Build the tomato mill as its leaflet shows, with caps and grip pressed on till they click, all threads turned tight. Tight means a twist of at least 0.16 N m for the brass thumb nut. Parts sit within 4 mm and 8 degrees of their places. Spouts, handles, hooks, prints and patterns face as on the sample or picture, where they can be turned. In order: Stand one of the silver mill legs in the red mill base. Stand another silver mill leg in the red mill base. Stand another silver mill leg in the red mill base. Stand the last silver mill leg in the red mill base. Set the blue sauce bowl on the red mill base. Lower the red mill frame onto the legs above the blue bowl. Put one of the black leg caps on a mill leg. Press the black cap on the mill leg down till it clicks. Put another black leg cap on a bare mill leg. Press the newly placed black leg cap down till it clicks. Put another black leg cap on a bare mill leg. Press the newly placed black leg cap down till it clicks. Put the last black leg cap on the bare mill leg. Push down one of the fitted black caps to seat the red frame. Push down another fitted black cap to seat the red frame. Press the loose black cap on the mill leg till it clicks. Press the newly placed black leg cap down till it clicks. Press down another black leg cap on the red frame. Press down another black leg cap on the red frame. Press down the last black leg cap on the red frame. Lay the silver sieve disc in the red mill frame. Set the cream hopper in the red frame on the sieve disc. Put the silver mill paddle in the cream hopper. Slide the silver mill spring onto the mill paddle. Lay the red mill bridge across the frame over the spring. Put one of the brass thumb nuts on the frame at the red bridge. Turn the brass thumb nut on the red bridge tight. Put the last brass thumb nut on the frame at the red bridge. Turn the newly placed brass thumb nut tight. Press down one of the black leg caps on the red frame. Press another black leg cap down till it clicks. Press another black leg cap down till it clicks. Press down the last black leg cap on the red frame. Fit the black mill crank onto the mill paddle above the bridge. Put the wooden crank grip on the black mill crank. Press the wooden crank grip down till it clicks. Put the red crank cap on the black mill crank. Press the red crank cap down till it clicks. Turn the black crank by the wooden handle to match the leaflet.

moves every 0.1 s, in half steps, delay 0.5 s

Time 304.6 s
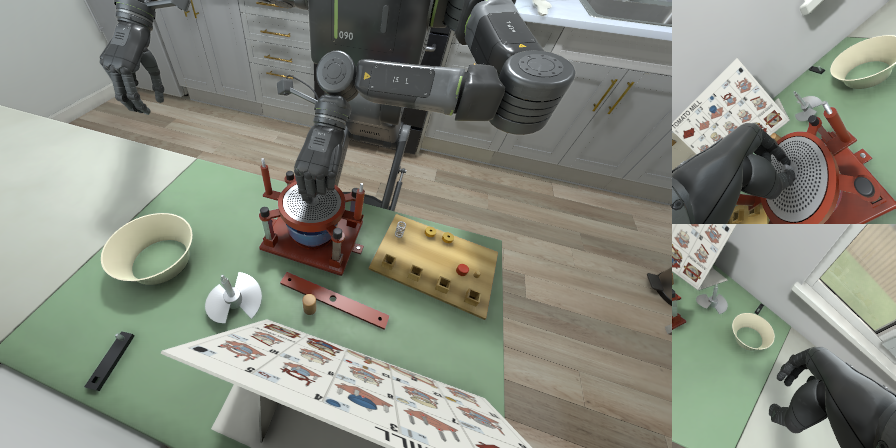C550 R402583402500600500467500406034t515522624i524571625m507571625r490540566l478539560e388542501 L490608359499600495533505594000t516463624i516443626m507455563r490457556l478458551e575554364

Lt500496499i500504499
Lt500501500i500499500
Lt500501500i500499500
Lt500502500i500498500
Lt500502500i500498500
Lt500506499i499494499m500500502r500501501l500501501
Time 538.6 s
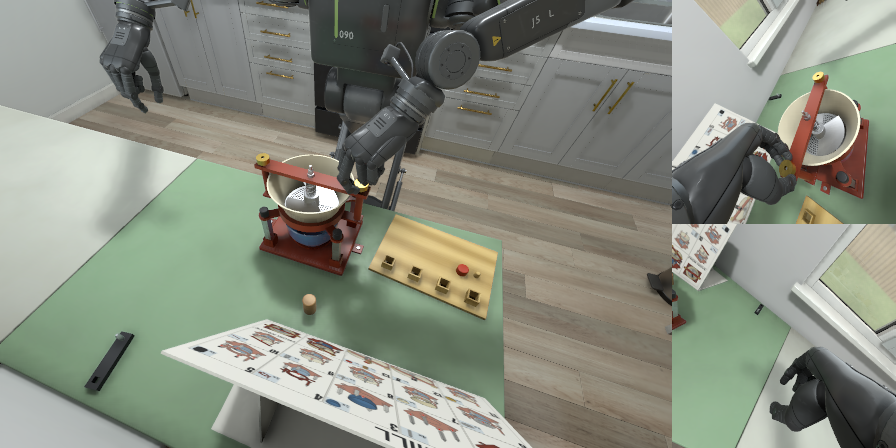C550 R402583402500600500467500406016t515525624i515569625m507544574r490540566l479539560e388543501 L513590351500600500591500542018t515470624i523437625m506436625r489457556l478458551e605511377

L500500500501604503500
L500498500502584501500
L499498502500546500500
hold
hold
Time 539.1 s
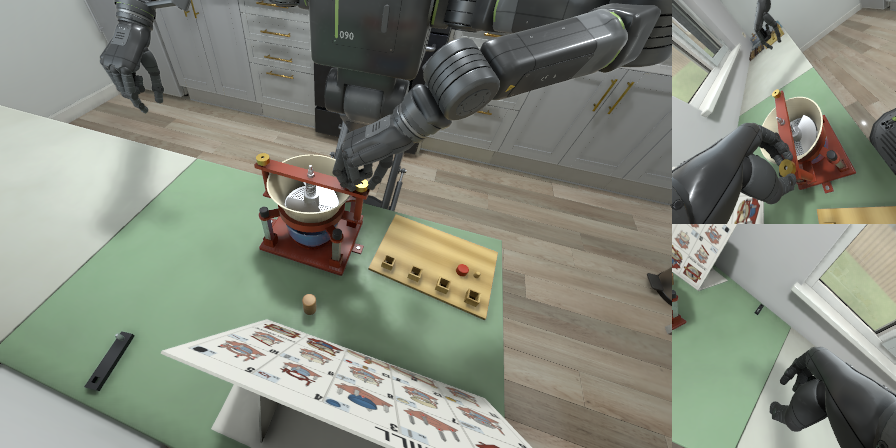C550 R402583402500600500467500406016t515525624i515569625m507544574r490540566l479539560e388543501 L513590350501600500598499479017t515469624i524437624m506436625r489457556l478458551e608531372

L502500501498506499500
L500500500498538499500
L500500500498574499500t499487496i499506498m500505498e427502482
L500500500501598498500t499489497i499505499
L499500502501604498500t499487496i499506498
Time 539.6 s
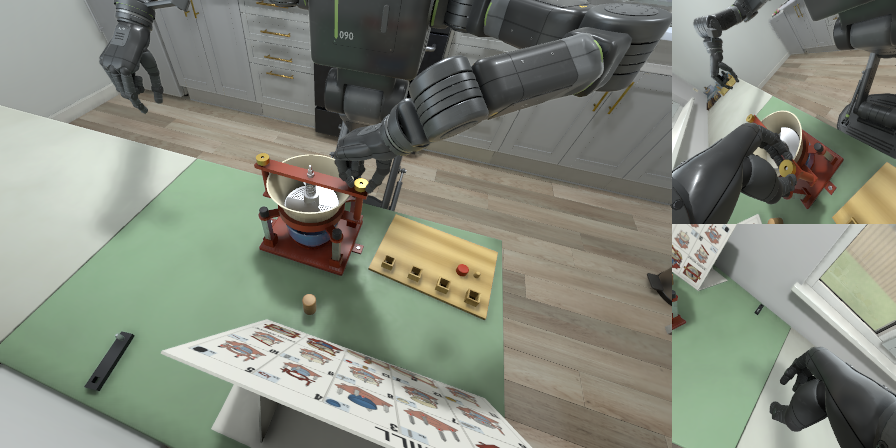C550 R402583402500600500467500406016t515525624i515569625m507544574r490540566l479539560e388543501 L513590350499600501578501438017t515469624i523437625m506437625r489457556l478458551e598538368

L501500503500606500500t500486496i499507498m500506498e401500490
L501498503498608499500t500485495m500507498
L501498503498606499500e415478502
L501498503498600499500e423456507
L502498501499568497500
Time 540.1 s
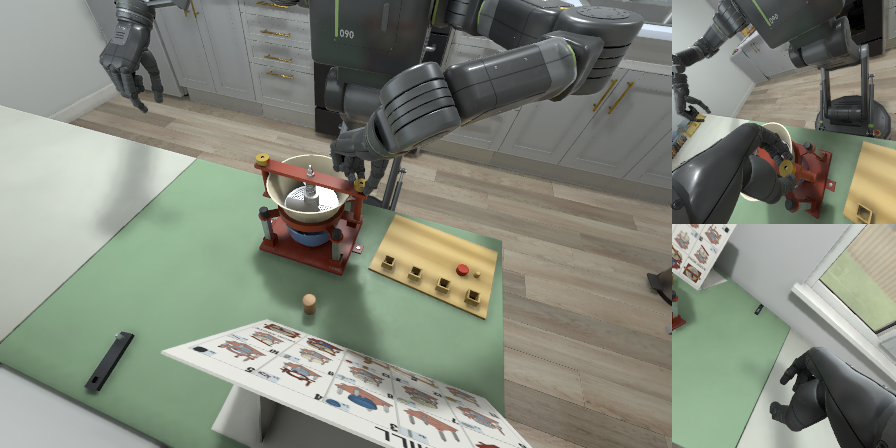C550 R402583402500600500467500406016t515525624i515569625m507544574r490540566l479539560e388542501 L513590350500600500540500409017t515469624i523437625m506437625r489457556l478458551e587539365

hold
L503500502500508500500
Lt498488496i499506498m501505498
Lt498490497i499505498m501504498
hold
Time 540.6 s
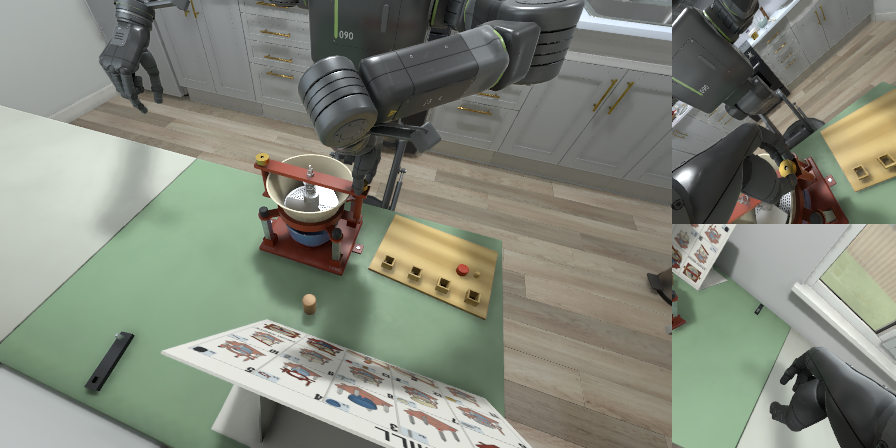C550 R402584402500600500467500406016t515525624i515569625m507544574r490540566l479539560e388543501 L513590350499600500458500409017t516469624i524437625m505437625r489457556l478458551e567536364

L502498501i499504499
Lt499492498i499503499m500504499
L502498501498498499500t500497500i500501500m500501500
L502498501498494499500t500501500i500500499m500499500
L502498501500488500500t500501500i500499500m500499500
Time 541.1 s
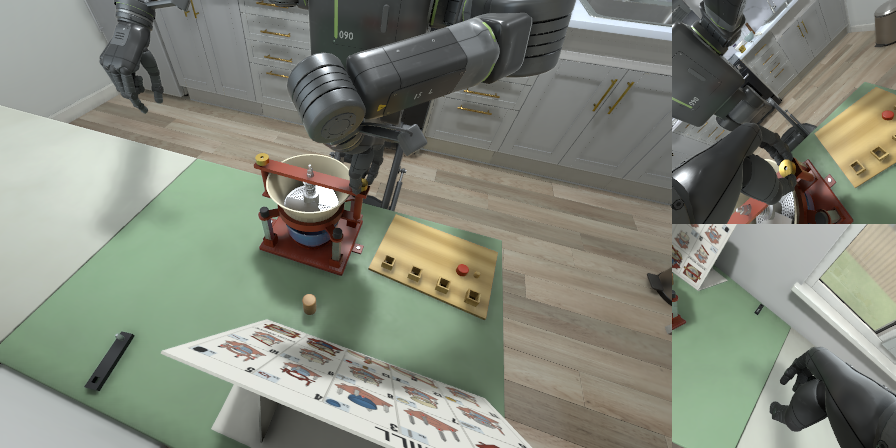C550 R402583402500600500467500406016t515525624i515569625m507544574r490540566l479539560e388543501 L513590350500600501452500412018t515470624i524438624m506437625r489457556l478458551e564534365

L504498500500476500500t500502500i500498500m500498500e510496499
L504500500500444500500t500502500i500498500m500498500
L504498500499408502500t500506500i500494500m500494500r500501501l500501501e561496495
L503500502499386502500r501503503l500500503
L504496500499380502500i500496501r500502506l500501504
L503498502502380501500l501502506e608492511
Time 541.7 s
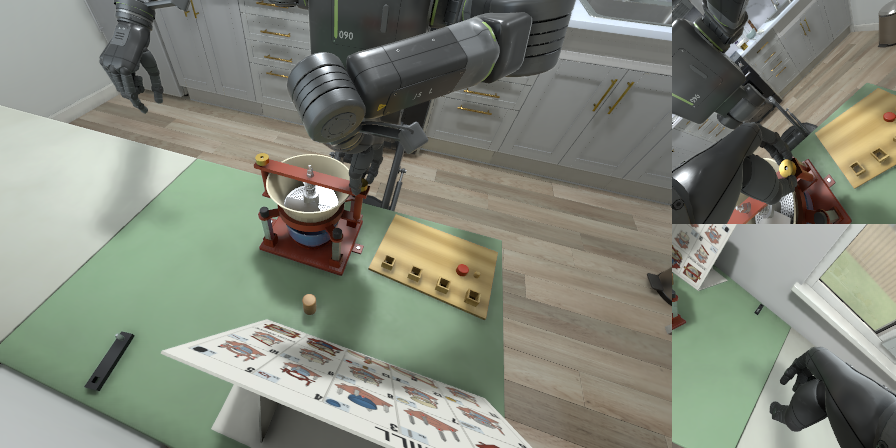C550 R402583402500600500467500406016t515525624i515569625m507544574r490540566l479539560e388543501 L513590350500600500455500411021t515471624i524436624m506435625r489457556l478458551e564534365

L502496501501380503500r500500503
L502496501499378502500r500500502l501501502e607476527
L502496501499378502500i500499500r500500502l500500502
L502498504499386502500r500500502e581456537
L501496503499396502500r500500502
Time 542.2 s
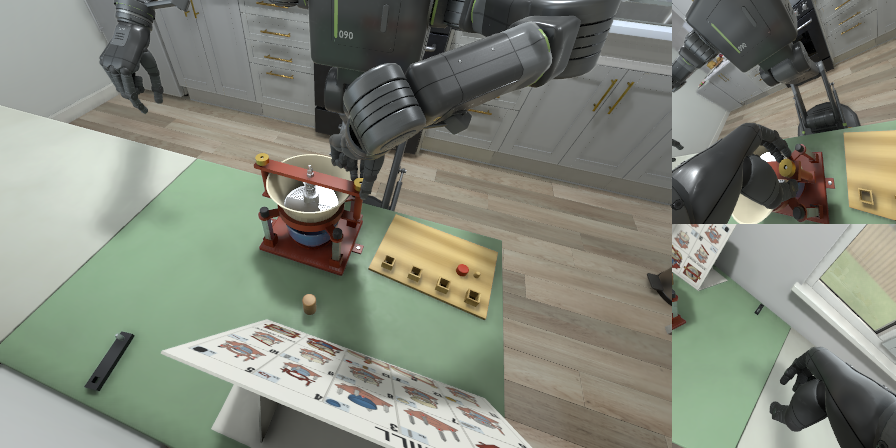C550 R402583402500600500467500406016t515525624i515569625m507544574r490540566l479539560e388543501 L513591350501600499525499403033t514477624i524430625m506429625r490460559l478458554e580534365

L501496503501410503500r500500502e527426533
L502500501501422503500r500500502l501501501
L500498500499434502500
L500496500500438500500
L502498501500442500500
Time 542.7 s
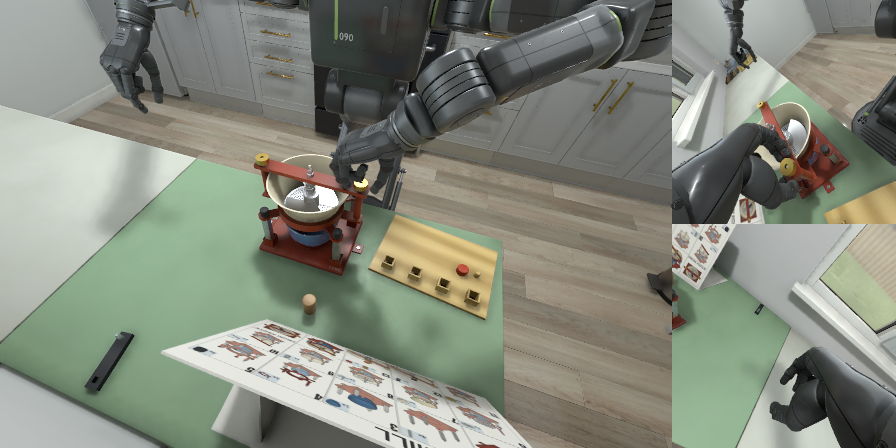C550 R402583402500600500467500406016t515525624i515569625m507544574r490540566l479539560e388543501 L513591350501600500595499468034t514478624i524429625m506429625r490460563l478460559e604528371

L503498502500444500500e454430522
L501498503500446500500e480474506
L502500501502446501500e503516490
L502500497500442500500e505538480
L502498497500422500500e498556468
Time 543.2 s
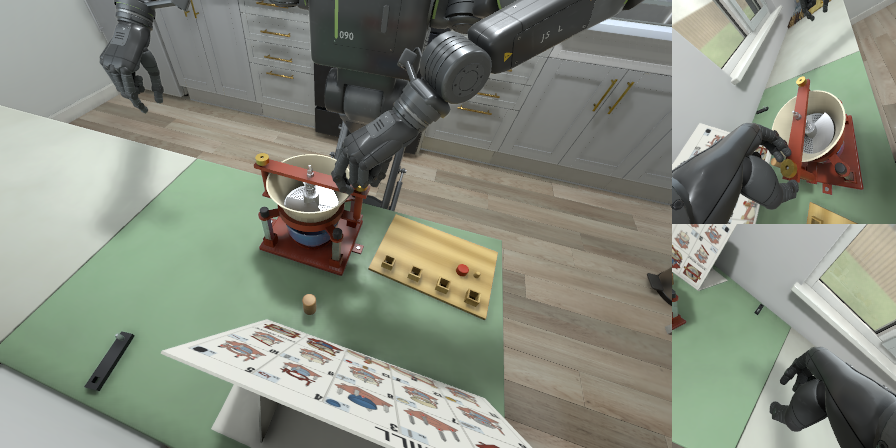C550 R402583402500600500467500406016t515525624i515569625m507544574r490540566l479539560e388543501 L513590350500600500595500530034t514478624i524428625m506429625r490460566l479461560e604509378

L501496498500398500500e463546464
L500498500499384502500
L500498500497380501500e393490480
L500500500498378499500
L502498501501378498500e383492493
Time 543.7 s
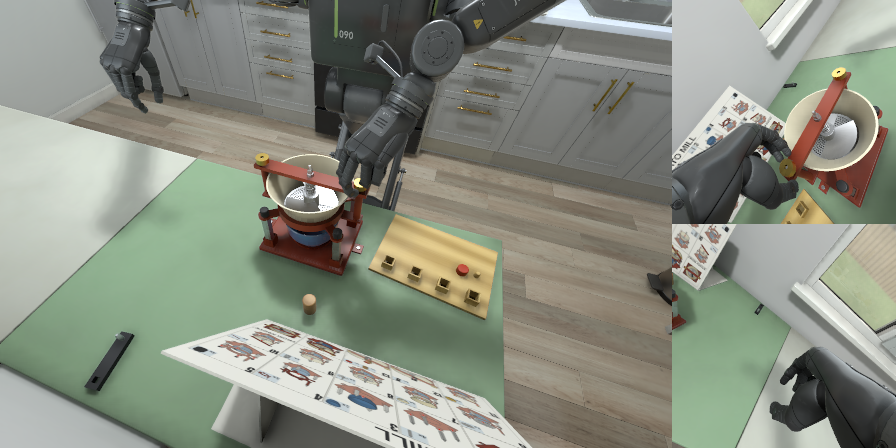C550 R402583402500600500467500406016t515525624i515569625m507544574r490540566l479539560e388543501 L513591351500600500572499569034t514478624i524429625m506429625r490460566l479461560e599504379

L502498501501378498500
L503500502500378500500
L501500503500380500500e416524496
L502500501500388500500
L502498501500426500500
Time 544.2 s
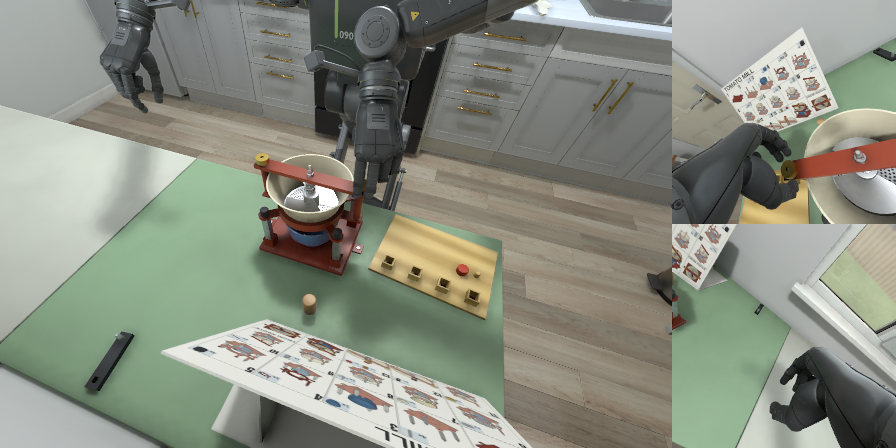C550 R402584402500600500467500406016t515525624i515569625m507544574r490540566l479539560e388543501 L513590350500600500489500599034t514478624i524428625m506429625r490460566l479461560e583508372

L503500502502468501500
L503498502502494501500
hold
hold
L502498501500502500500t501495500i500506500m500505500
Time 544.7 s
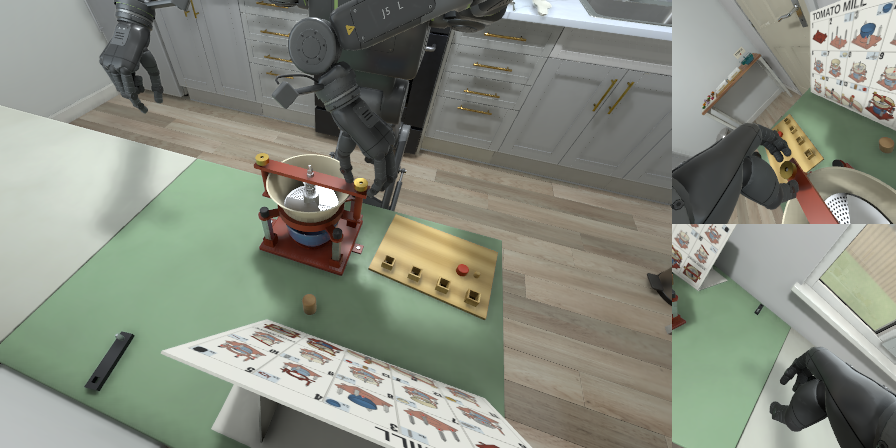C550 R402583402500600500467500406016t515525624i515569625m507544574r490540566l479539560e388543501 L513590350500600499411500545034t514478624i524428625m506429625r490460566l479461560e561512371

L502498501500506500500i500510500
L502498501500508500500i500505500m500505500
L502498501500510500500t500496500i499506500m500505500
L502498501500516500500t500501500i499501500m500502500
L503498499500526500500t500496499i499503499m500501499l500500499
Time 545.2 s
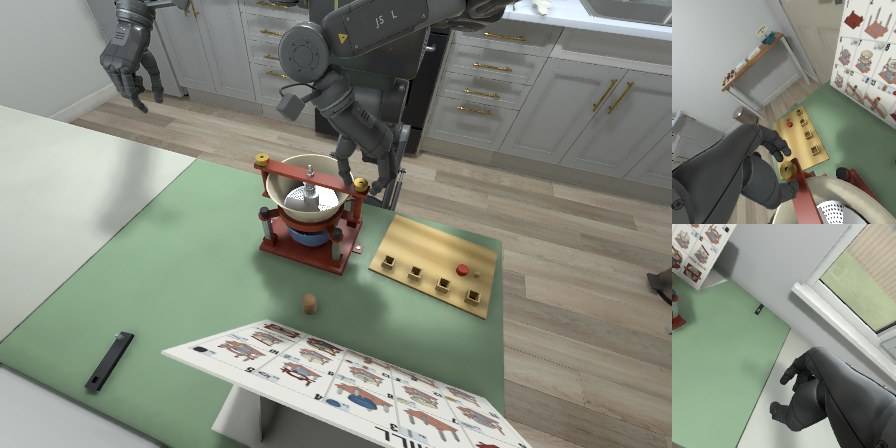C550 R402583402500600500467500405016t515525624i515569625m507544574r490540566l479539560e388543501 L513590350500600500405500532034t514478624i524429625m506429625r490460566l479461560e560513371

L503498499499556502500t501490497i499505498m500503498r500500497l500500498e526482504
L503498502499584502500t501483495i499508497m500506497l501500497
L503498502500602500500r500500497e561472507
L504498500500608500500i499507498m500507498r500500497l501499497
L504498500500608500500r500500497
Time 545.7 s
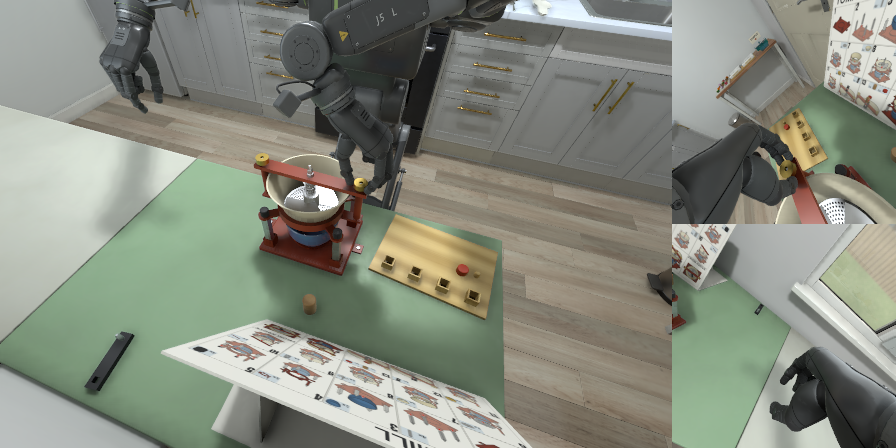C550 R402583402500600500467500406016t515525624i515569625m507544574r490540566l479539560e388543501 L513590350500600500409500540022t515473624i523437626m506436625r490460566l479461560e561513371

L504496500499602502500t499486496l500500498e589496507
L504498500499568502500r500500497l500500498
hold
L502498501500506500500t497486496r500499497l500499498
hold
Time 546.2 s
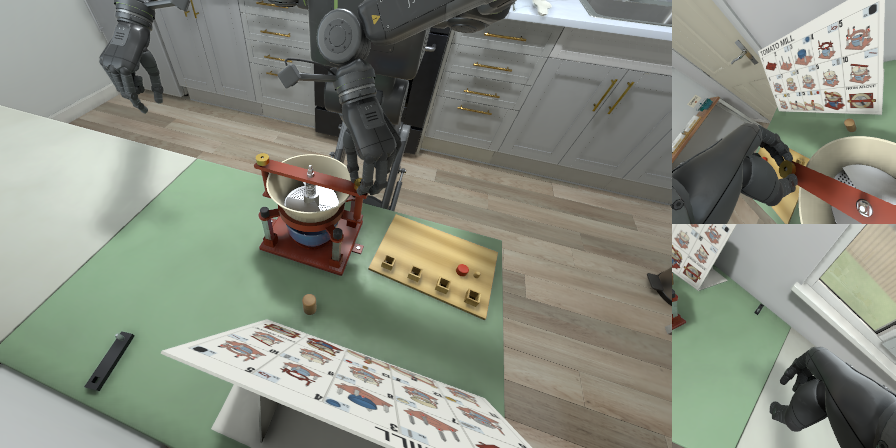C550 R402583402500600500467500406016t515525624i515569625m507544574r490540566l479539560e388543501 L513590350500600500460500591017t517470624i523439625m506437624r490460562l479461556e572508372

hold
Lt496487496r500499499l500499498
L504498500500504500500
L504498500500520500500
L504498500500538500500r500499499l500499499
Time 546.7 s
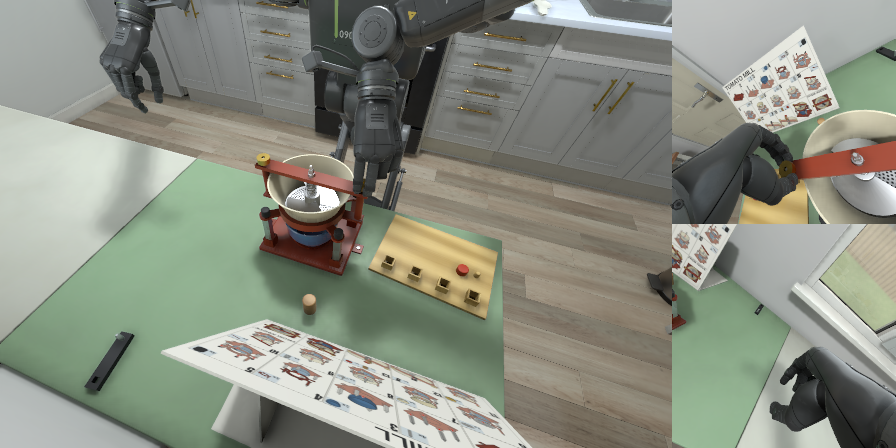C550 R402583402500600500467500406016t515525624i515569625m507544574r490540566l479539560e388543501 L513590350500600500498500600016t518470624i523439625m506437625r490460558l479460553e584508373

L507498500500548500500
L507498500500552500500
L508498498500554500500e552508510
L507498497499550502500t495487496i500506498r499499500
L505498499499534502500
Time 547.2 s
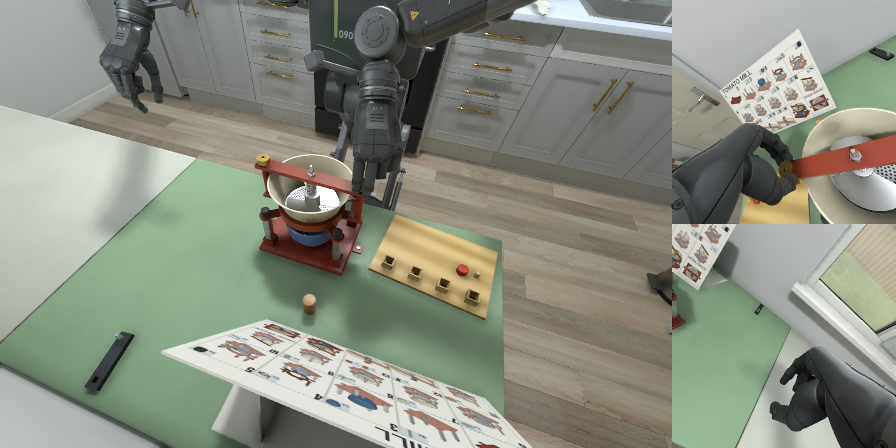C550 R402584402500600500467500406016t515525624i515569625m507544574r490540566l479539560e388543501 L513590350500600500505500600016t517470624i523439625m506437625r490459557l478459551e585508373

Lt493487495
hold
hold
L503498499500532500500e529524501
L503498499501564498500t492487496m500506497
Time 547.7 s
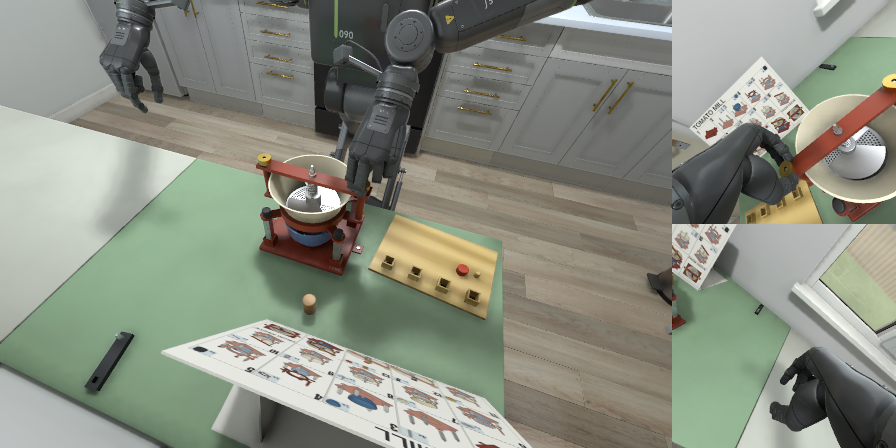C550 R402583402500600500467500406016t515525624i515569625m507544574r490540566l479539560e388543501 L513590350500600500544500590016t518470624i524439625m506438625r490458556l478458551e597510374

L503498499502582501500
L503498499502580501500
L500498500499576502500e527526502
L500498500499574502500t491489496i499504499m500509496e527558493
L501498498499564502500e522576487
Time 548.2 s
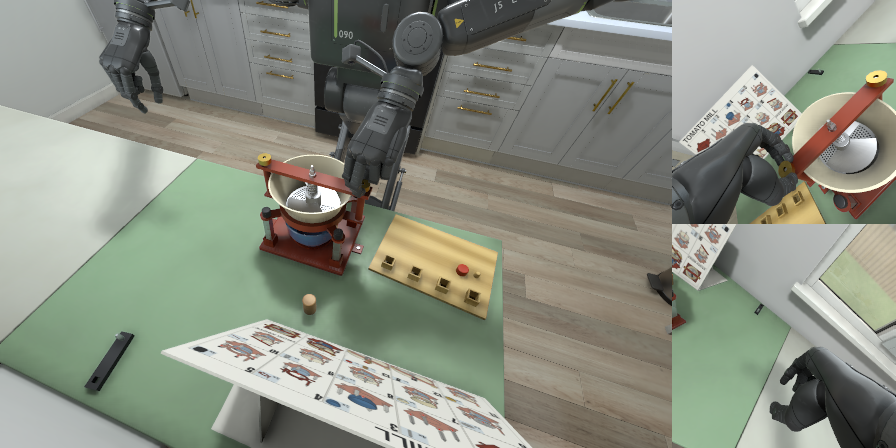C550 R401584402500600500467500406016t515525624i515569625m507544574r490540566l479539560e388543501 L513590350500600500558500582015t518469623i524440624m506437625r490457556l478458551e600512375

L504498498501542503500t493491497i499502500
hold
hold
hold
L503498495t495495498m500506498
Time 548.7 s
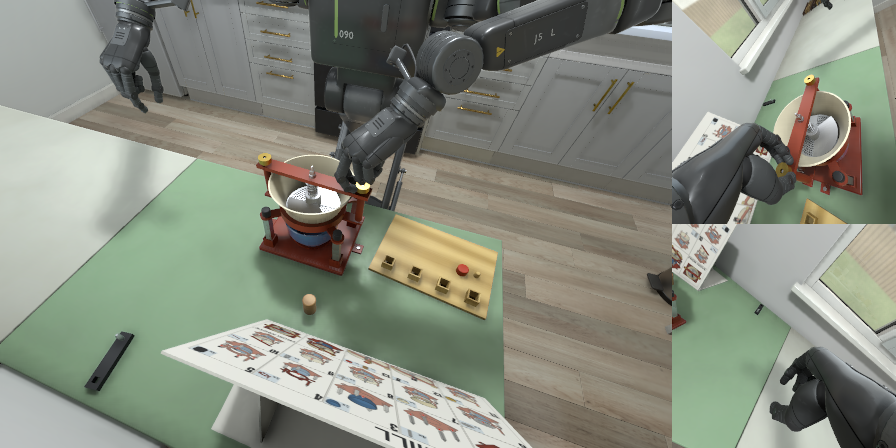C550 R402583402500600500467500406016t515525624i515569625m507544574r490540566l479539560e388543501 L513590351500600500595500532012t516467623i523444623m507436624r490457556l478458551e609519376

Lt499499500m500501500
Lt500501500i500499500m500499500
Lt499501500i500498500m500498500
Lt498502500i500497500m500498500
Lt498503500i500496500m500497500
L502498497500500500500t497508500i501488501m500493500r500501502l500501501
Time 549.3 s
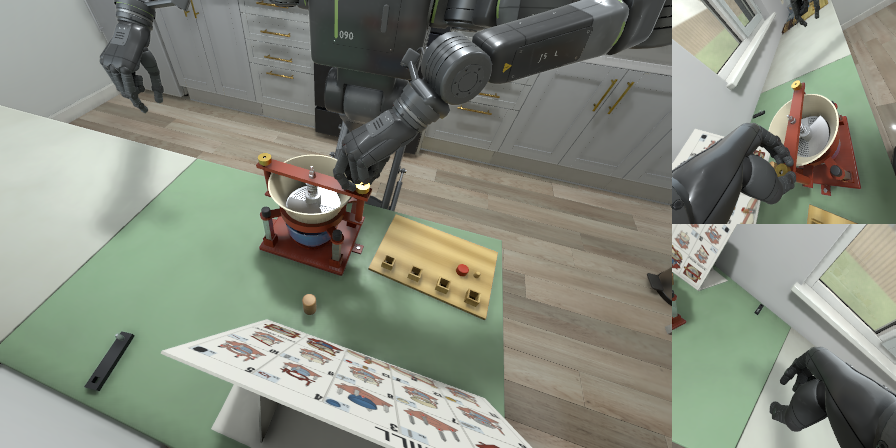C550 R402583402500600500467500406016t515525624i515569625m507544574r490540566l479539560e388543501 L513590351500600500598500520011t517467623i522446623m507436624r490457556l478458551e611526375

Lt497510500i501484501m500495500r500502504l501503503
Lt497511501i501486502r500501503l500501504
Lt499504500i500494501r500501506l501502505
Lt499500501i500499501l501501506
Lt500498500r500501505
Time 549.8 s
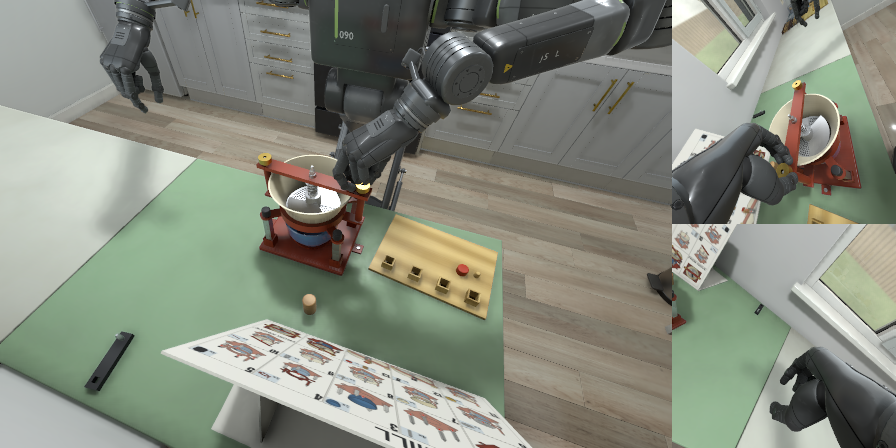C550 R402583402500600500467500406016t515525624i515569625m507544574r490540566l479539560e388543501 L513590351500600500598500520017t518470624i523443623m507433625r490457556l478458551e611526375

Ll500500503
Lm500499501r500500502
Ll500500501
hold
hold
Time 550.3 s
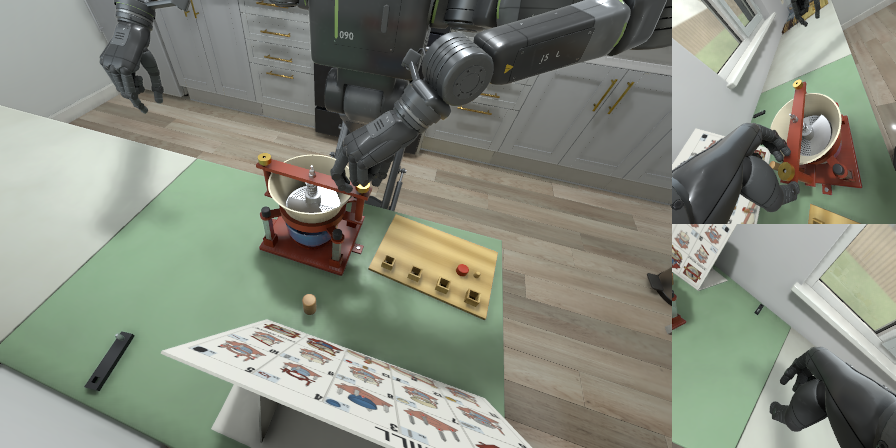C550 R402583402500600500467500406016t515525624i515569625m507544574r490540566l479539560e388543501 L513590351500600500598500520037t515480624i523427625m507428625r490459563l478461556e611526375

L506500494
L508500491
L508500491
hold
hold
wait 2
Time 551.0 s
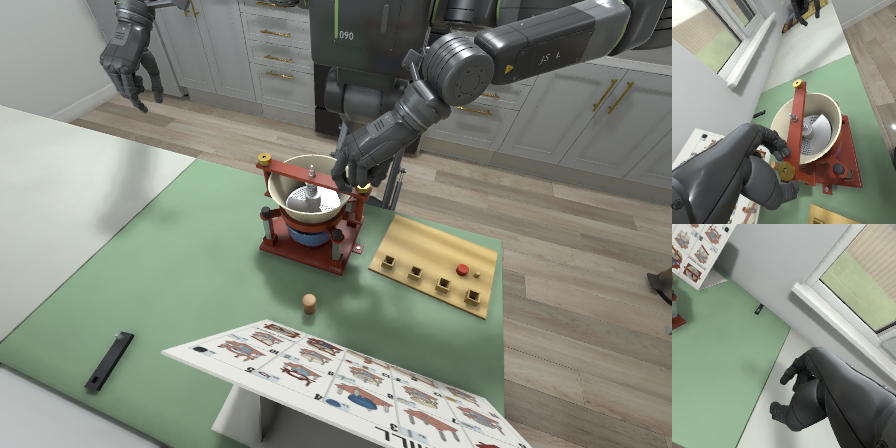C550 R402583402500600500467500406016t515525624i515569625m507544574r490540566l479539560e388543501 L513590350500600500598500520036t515478624i523428625m507427626r490459566l478461560e611527375

hold
L501498503
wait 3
Lt500498500i500503500m500504500
Lt500496500i500505500m500506500
Lt500496500i500505500
Lt500496500i500505500m500506500
Lt500496500i500505500m500506500
Li500505500m500506500
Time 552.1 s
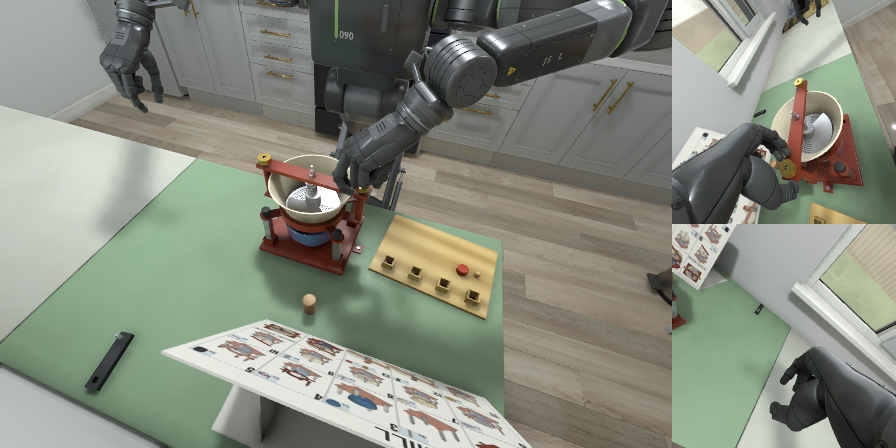C550 R402583402500600500467500406016t515525624i515569625m507544574r490540566l479539560e388543501 L514590349500600500598500520036t515478624i523428625m507427626r490459566l478461560e611527375

Lt500496500i500506500m500503499
Lt500501500i500506500m499500499
Lt500496499i500502499m499504498
Lt501489497i499504498m499507498r500500498l501499498
Lt501487497i499504498m500507498r500500497
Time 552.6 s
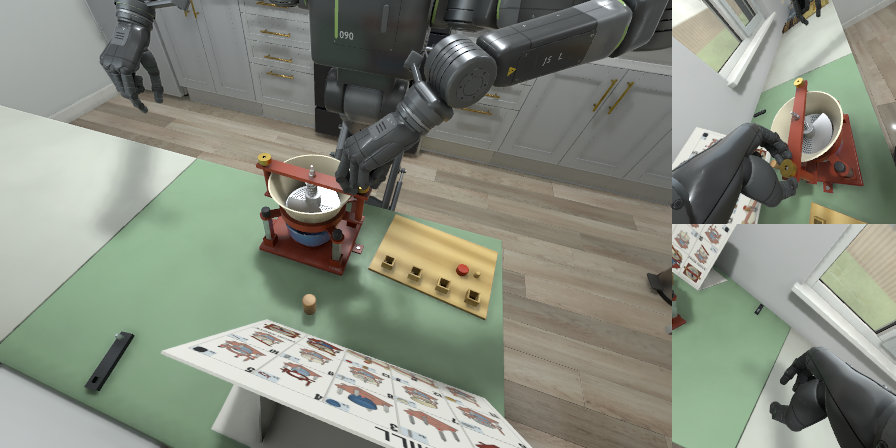C550 R402583402500600500467500406016t515525624i515569625m507544574r490540566l479539560e388543501 L514590349500600500598500520023t515473624i523435626m507435626r490459566l478461560e611527375

Li499505498l501499497
L503498499500502500500i499506498m500507498r500500497l501500497
L502498501500514500500t500488497r500500497
L502498501500526500500m500507497l500500498
L503498499500534500500r500500497l500500498
